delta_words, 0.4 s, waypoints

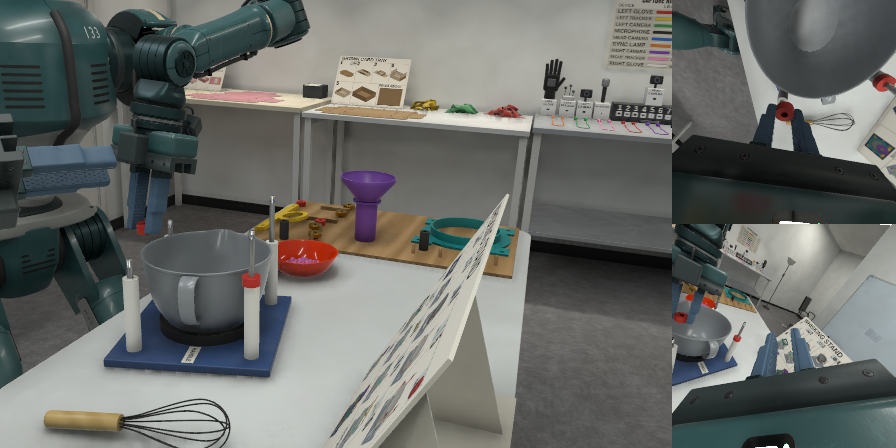R -216 132 579, 79 1 61, 44 -71 -55, 20. L -240 251 792, -12 98 -17, 84 1 -54, 22. Base. Camera 439, 1 29 96, 100 -4 0

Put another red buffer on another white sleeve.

R right 0 L left 15 down 12 near 25 tipnear 1 close 22 B500500500
